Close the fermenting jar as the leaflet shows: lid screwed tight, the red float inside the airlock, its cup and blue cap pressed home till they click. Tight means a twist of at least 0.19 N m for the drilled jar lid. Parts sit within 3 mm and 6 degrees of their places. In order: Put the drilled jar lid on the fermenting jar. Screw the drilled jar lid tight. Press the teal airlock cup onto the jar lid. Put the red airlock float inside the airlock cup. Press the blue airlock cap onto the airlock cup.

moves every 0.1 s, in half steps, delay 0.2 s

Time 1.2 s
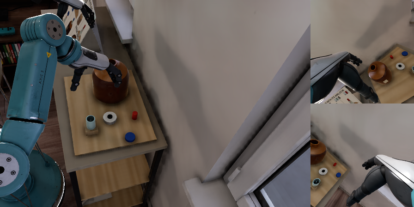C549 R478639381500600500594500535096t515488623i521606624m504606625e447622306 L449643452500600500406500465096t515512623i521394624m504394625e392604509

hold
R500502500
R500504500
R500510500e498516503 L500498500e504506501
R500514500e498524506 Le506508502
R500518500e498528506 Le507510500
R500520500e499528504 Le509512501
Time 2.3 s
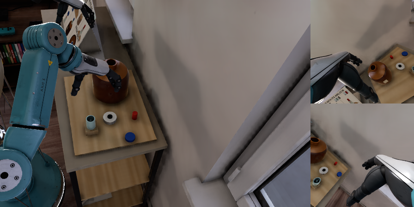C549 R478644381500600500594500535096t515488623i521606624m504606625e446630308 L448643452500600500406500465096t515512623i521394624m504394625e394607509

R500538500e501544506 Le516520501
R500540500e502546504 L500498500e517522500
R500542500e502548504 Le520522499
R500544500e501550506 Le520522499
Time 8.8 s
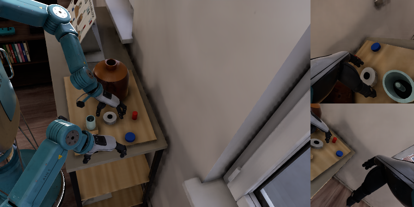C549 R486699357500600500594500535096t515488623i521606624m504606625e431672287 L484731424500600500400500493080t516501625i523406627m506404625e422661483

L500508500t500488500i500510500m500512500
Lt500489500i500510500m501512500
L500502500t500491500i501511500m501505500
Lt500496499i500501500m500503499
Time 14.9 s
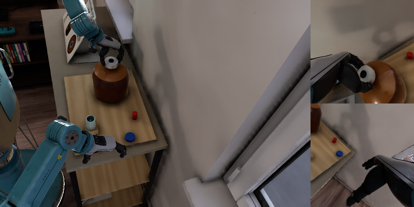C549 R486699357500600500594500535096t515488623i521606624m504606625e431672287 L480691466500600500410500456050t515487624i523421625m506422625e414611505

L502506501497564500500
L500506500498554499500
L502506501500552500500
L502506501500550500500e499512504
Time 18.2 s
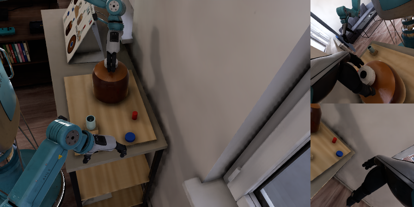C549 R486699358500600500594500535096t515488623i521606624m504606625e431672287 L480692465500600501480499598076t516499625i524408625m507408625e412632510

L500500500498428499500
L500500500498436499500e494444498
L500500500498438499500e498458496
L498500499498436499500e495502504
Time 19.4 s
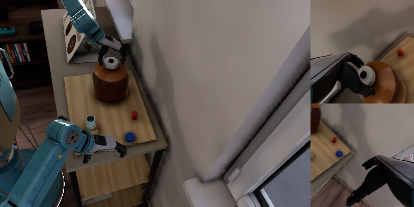C549 R486699358500600500594500535096t515488623i521606624m504606625e431672287 L480691466500600500409500459076t515499624i524408625m507408625e412623510

L497502501502390501500
L498502499502390501500e552510422
L496500499500390503500e544502423
L497498498501392503500e534498426
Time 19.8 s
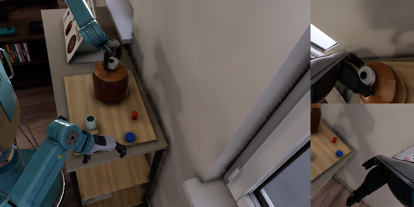C549 R486699357500600500594500535096t515488623i521606624m504606625e431673287 L480691466501600500467500406076t515499624i524408625m507408625e424626496

L497502498500392500500e530494428
L498500499500394500500e526492431
L500498500500410500500
L501498498500432500500
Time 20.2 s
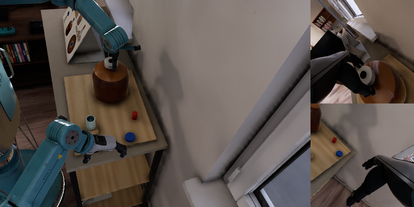C549 R486699357500600500594500535096t515488623i521606624m504606625e431672287 L480692466500600500545500411076t515499624i524408625m507408625e432626480

L498502499500462500500
hold
L500500500
hold
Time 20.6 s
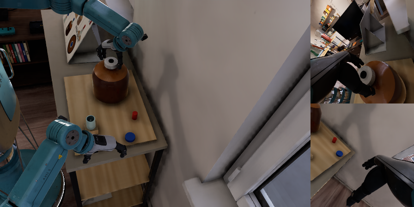C549 R486699358500600500594500535096t515488623i521606624m504606625e431672287 L479691466500600500584500445076t515499624i524408625m507408625e435629472

Lt500498500i500503500m500502500
Lt500492500i500509500m500508500
L500502500t500488500i500513500m500512500
Lt500489500i500513500m500512500
L500502500t500489500i500505500m500510500
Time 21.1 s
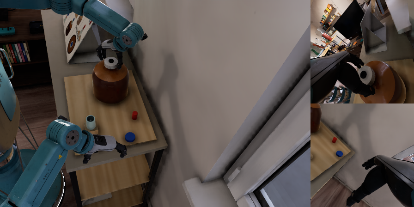C549 R486699358500600500594500535096t515488623i521606624m504606625e431672287 L479691466500600500584500445071t516496624i524411625m507410625e435629472

Lt500502500m500505500
L500500500500502500500t500496500i500503500m500502500
L500500500500522500500t501481498i499510499m499508498e499482504
L502500501500546500500t502466492i498517497m499515495
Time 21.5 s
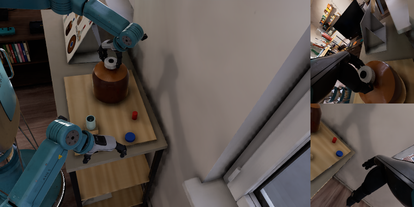C549 R486699357500600500594500535096t515488623i521606624m504606625e431672287 L479692466500600500584500445054t515490625i524421625m507421626e435629472

L502502501500572500500t502462490i498519496m499518494
L501502503500592500500t502461489i498521495m500520494e486460541
L501500503500602500500i499522495
L501500503500604500500
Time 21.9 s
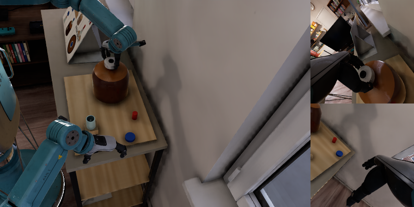C549 R486699357500600500594500535096t515488623i521606624m504606625e431672287 L480692466500600500555500417050t516487624i523422625m506422625e434624475

L502500501500604500500t502464491i498519497m500518495
L502500501500604500500t502467492i498517497m500516496
L502500501500604500500t501471494i498515498m499514497
L503502500500606500500t501474495i498513498m499513497e453476565
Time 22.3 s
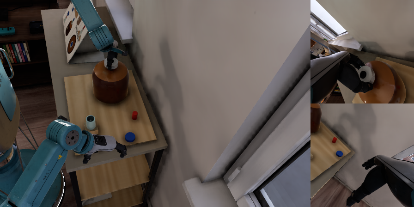C549 R486699357500600500594500535096t515488623i521606624m504606625e431672287 L480692466500600500481500402050t515487625i524423625m507422625e428616486

L503502500500606500500t501476496i498512498m500511497
L502500501500604500500t501478496i499511498m500510497e443490565
L502502501500604500500m500511497e441492561
L501502498498602499500t501473495i499514498m500513497
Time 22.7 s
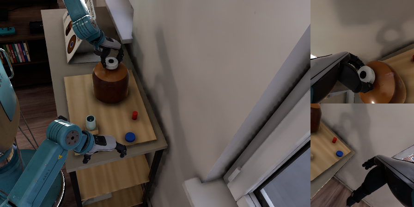C549 R486699357500600500594500535096t515488623i521606624m504606625e431672287 L480692466500600500417500444050t515488625i524423626m506422625e419611500

L500500500497588501500t501467493i498517497m500515496
L500502500499574502500t502463491i498519496m500517495
L500502500500566500500t502464491e495472494
L502500501500558500500e500480493
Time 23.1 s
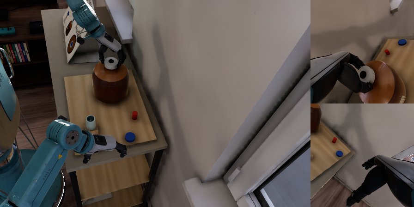C549 R486699358500600500594500535096t515488623i521606624m504606625e431672287 L480692465500600500401500511050t515487624i524423626m506422625e408610510

L502500501500552500500t503465492i498518496e498518510
L503500499500548500500t503467492i498517496m499516495e490556525
L503500500500548500500t503469493i498515497m499515496
L502500501500554500500t502472495i498514498m500513497e490582522
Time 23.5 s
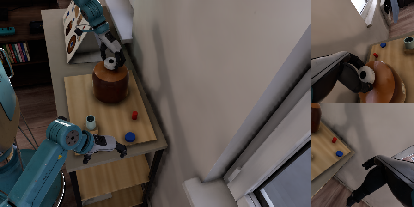C549 R486699357500600500594500535096t515488623i521606624m504606625e431672287 L480692465500600500413500550050t515488624i524423625m507423625e407608511

L500500500500570500500t501472495i498513498m500512497e500600510
L500500500500582500500t501473495e517596490
L500502500500594500500
L500502500500602500500t500474495
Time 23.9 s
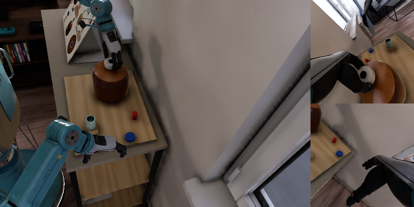C549 R486699358500600500594500535096t515488623i521606624m504606625e431672287 L480692465500600500444500583050t516488624i524423625m506423625e405625515

L500500500500606500500t500471494i499514497
L500500500500606500500t500470494i499515497m500513496
L500500500502590501500t499469493i499516497m500514496e569496411
L498500499502572501500t497468493i498517497m500515496
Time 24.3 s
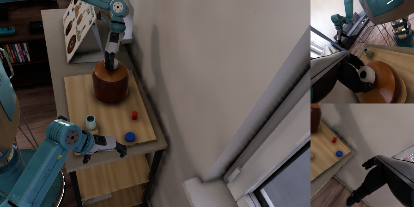C549 R486699358500600500594500535096t515488623i521606624m504606625e431672287 L480692465501600499514500599050t518488624i524423625m506423625e416636505

L497500500502554501500t496467493
L497500500502542501500
L497500500503526502500t492468493m501513496
Lt489468492
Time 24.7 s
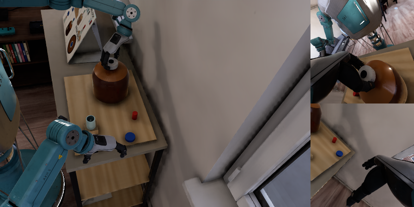C549 R486699357500600500594500535096t515488623i521606624m504606625e431673287 L480692465501600499558501582050t523488624i522422626m505424625e428636489

L495500504502506501500t487469492
hold
Lt489473495i500515497m501510497
L495498504t496489499i501506499m501504499
Lt502500500i500499500m500499500
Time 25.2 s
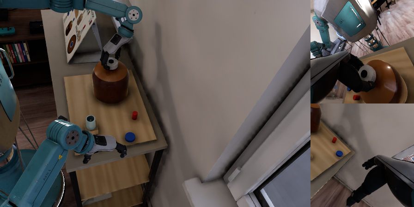C549 R486699357500600500594500535096t515488623i521606624m504606625e431673287 L480692465500600499563501578049t522488624i522422625m505425625e430636485

L495496504t501501500i500499500m500499500
L496494502t501501500i500498500m500498500
L499490502t501501500i500498500m500498500
L499484502t500503500i500496500m500496500e500484500
L500466497t496508500i501491500m501488500
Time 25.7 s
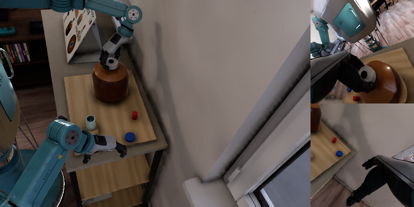C549 R486699358500600500594500535096t515488623i521606624m504606625e431673287 L480691465500600499564500577055t523490624i522419625m505422626e430635485

L500448490t494512500i501486500m501484500
L499454463500498500500t494509500i501489500
L498472433500492500500t496505500i501495500
L494498411500480500500i501499500m501498500
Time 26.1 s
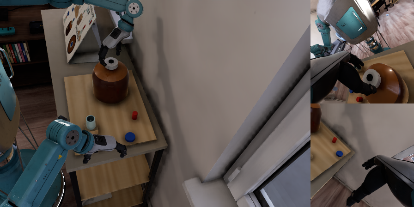C549 R486699358500600500594500535096t515488623i521606624m504606625e431672287 L480683463500600500564500577077t519499625i523408626m505408626e430631486

L490518405500470500500t498500500e491506516
L487534410500462500500e488510521
L485538419500460500500
L484542428497460501500
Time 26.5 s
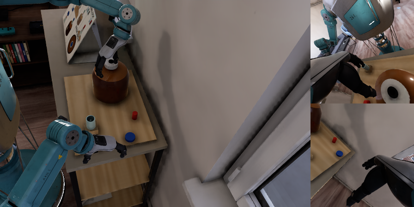C549 R486699357500600500594500535096t515488623i521606624m504606625e431672287 L478684445500600501551499586082t516502625i524405626m506405626e429630487

L484544433497460501500
L481546436498460499500
L480548437498462499500e493512510
L479554436498462499500e498510503
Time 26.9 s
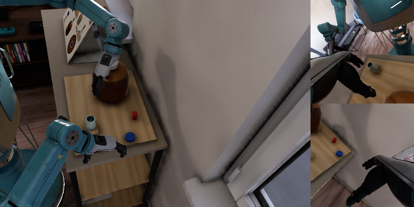C549 R486699358500600500594500535096t515488623i521606624m504606625e431672287 L475693429500600501524499597082t515502625i524405626m506405626e427634491

L477560435498460499500e501510496
L475560438498464499500
L476556444498472499500
L481544460500482500500
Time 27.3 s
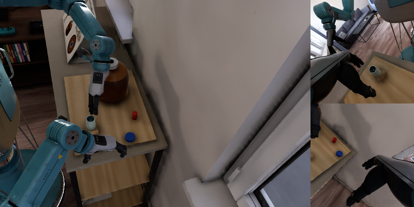C549 R486699357500600500594500535096t515488623i521606624m504606625e431672287 L470704416500600500496500600082t515502625i524405626m506405626e426636491

L490526479
L496510492
hold
hold
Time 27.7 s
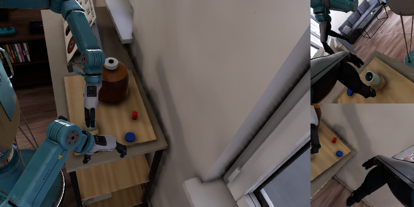C549 R486699357500600500594500535096t515488623i521606624m504606625e431672287 L467712408500600500485500599082t515502625i524405626m506405626e428638488

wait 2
L502520501t500496500i500503500m500504500
L502540501t500491500i500509500m500509500
L500542500t500489500i500511500m500511500
L500530500t500489500i500510500m500512500e500516493
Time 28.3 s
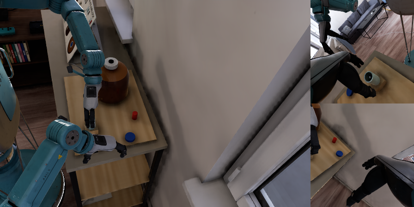C549 R486699357500600500594500535096t515488623i521606624m504606625e431672287 L467713408500600500485500599081t515501625i524406626m506405626e428639487

L500518500t500490500i500510500m500512500e501506496
L500510500t500490500i500511500m500512500e501502498
Lt500490500i500512500m500513500
Lt500491500i500513500m500513500
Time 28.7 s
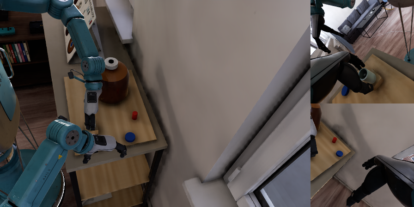C549 R486699357500600500594500535096t515488623i521606624m504606625e431672287 L467720408500600500485500599054t515488625i524419626m506420626e428644486

Lt500490500m500506500
Lt500490500i500507500m500505500
L500496500t500494499i500504499m500505498
L500488500t502480494i498511496m499512495
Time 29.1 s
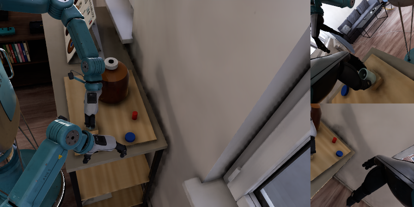C549 R486699357500600500594500535096t515488623i521606624m504606625e431672287 L467721408500600500485500599031t515479625i524432626m506433626e428644486

L500470500t504468487i497517493m499518491
L501450503t504465486i497517494
L503432514500496500500t504465486i498517494
L505420528500490500500t503465487e489444534
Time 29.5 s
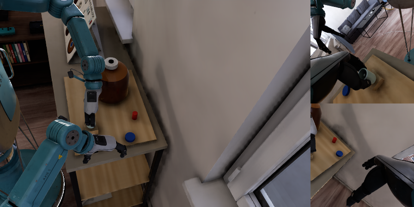C549 R486699357500600500594500535096t515488623i521606624m504606625e431672287 L467718408500600500485500599028t515477625i524434625m506435625e428642486

L510414546500484500500i498518494m500517492e480436542
L513414558499480502500e471440548
L516418567499478502500e465446551
L517424573499476502500e461454549
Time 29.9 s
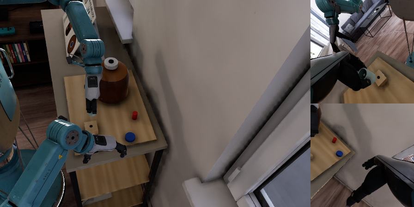C549 R486699357500600500594500535096t515488623i521606624m504606625e431672287 L468701414501600500478500598027t516477624i524434625m506435625e426630493

L518428579500476500500e458460546
L518434583500476500500e455464544
L519442589502478501500
L521446593502482501500
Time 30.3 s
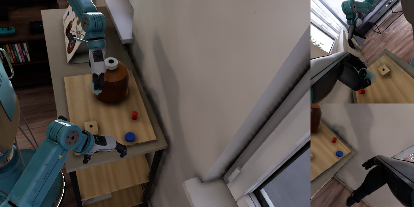C549 R486699358500600500594500535096t515488623i521606624m504606625e431673287 L472685429501600500462501592027t516477624i525434625m507435625e417620504

L523452594500488500500
L523460594500494500500
L520470587e479502517
L517480573e486498510
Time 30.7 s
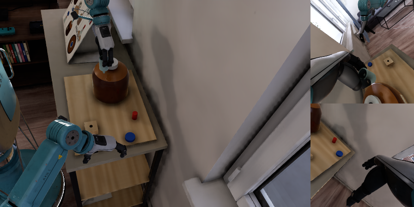C549 R486699357500600500594500535096t515488623i521606624m504606625e431673287 L476673449500600500450500586027t516477624i525434625m507435625e408617512

L511490547
L507496525
L503500509
hold
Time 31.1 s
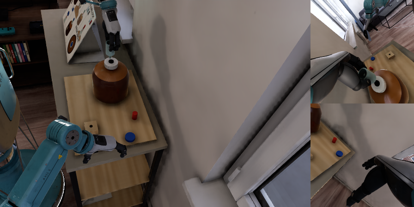C549 R486699358500600500594500535096t515488623i521606624m504606625e431672287 L479668464500600500449500586027t516477624i525434625m507435625e404617515

hold
hold
hold
L504512498503500502500
L505526496506500502500
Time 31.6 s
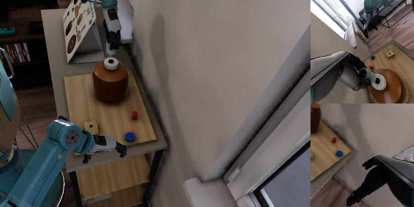C549 R486699357500600500594500535096t515488623i521606624m504606625e431672287 L480668466500600500449500586027t516477624i525434625m507435625e404617515

L502530497
L500524500
L500516500
L500512500t504465486m498517493
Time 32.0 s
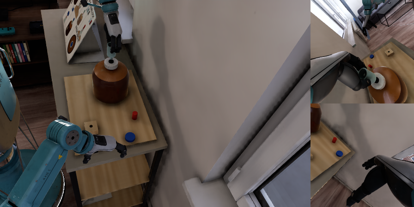C549 R486699357500600500594500535096t515488623i521606624m504606625e431672287 L480672465499600503449497586027t516477624i525434625m507435625e406618514

L500512500
L500510500
hold
hold
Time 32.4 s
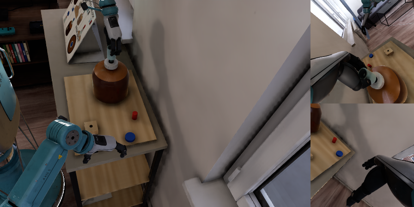C549 R486699357500600500594500535096t515488623i521606624m504606625e431672287 L480675465499600503449497586027t516476624i525434625m506435625e406620514

L500500500
hold
L500502500
L500512500
L500522500
L500524500
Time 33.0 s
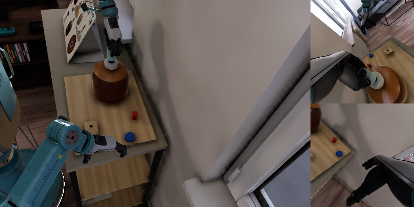C549 R486699357500600500594500535096t515488623i521606624m504606625e431672287 L480676465499600503449497586027t516476624i525434625m506435625e406620514

L500524500
L500520500
L500524500e504504498
L500528500
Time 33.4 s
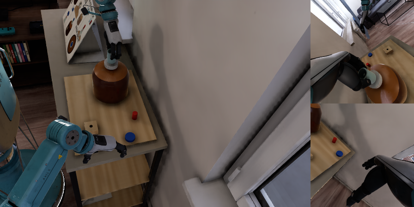C549 R486699358500600500594500535096t515488623i521606624m504606625e431672287 L481680465500600503449498586027t516476624i525434625m506435625e406623514

L499528502
hold
hold
L499512502
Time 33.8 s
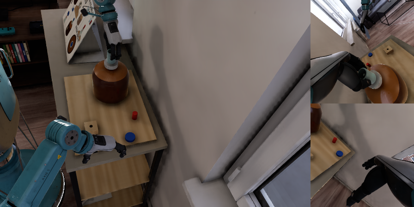C549 R486699357500600500594500535096t515488623i521606624m504606625e431672287 L481681465501600502449498586027t516477624i525435625m506436624e406622514

L499500502
L501496503
L499494502
L500494500
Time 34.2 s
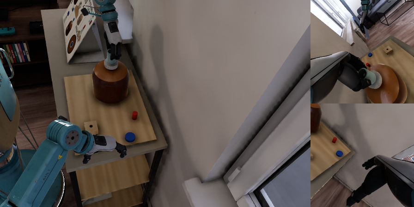C549 R486699357500600500594500535096t515488623i521606624m504606625e431673287 L481680465500600503449498586027t516477624i525435625m506436625e406622514

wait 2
L500496500t501481496i498509498m500509497
L500498500t501500500i500501500m500501500
Lt500501500i500499500m500499500
L500502500t500501500i500498500m500498500
L499500502t500501499m500498499
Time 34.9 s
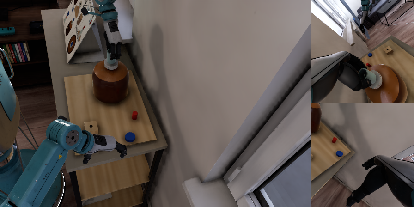C549 R486699357500600500594500535096t515488623i521606624m504606625e431672287 L481680465500600502449498586030t516479624i525434625m506435626e406622514

L499498502t500502500i500498500m500498500
L500492500t500506500i500491500m500489500
L500482500t499510500i499485499m500485500
L501460498500498500500t499514500i499482500m500482500
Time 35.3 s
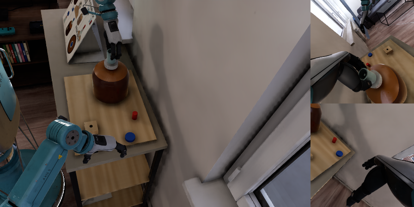C549 R486699357500600500594500535096t515488623i521606624m504606625e431672287 L480680465500600503449497586035t516481624i525431625m506432625e406622514

L506442495500496500500t499510500m500487500e502466494
L525446478500490500500
L545466460499484502500
L562502443499476502500
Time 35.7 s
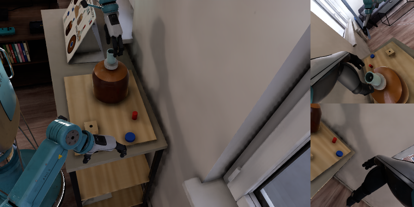C549 R486699358500600500594500535096t515488623i521606624m504606625e431672287 L482670464500600503447498585067t515494624i524412625m506413625e406618514

L569534436498470499500
L565560435499466497500e553508444
L557574440499464497500e550510442
L547584443499464497500e546512442
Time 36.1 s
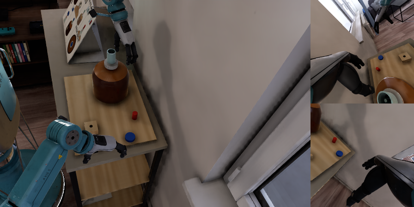C549 R486699357500600500594500535096t515488623i521606624m504606625e431672287 L495673452498600501432498573069t515495624i524412625m506411625e416616505

L541590448499462497500e543514438
L536594452499462497500e538526439
L531598456499464497500e536554442
L524604458499466497500e525576449
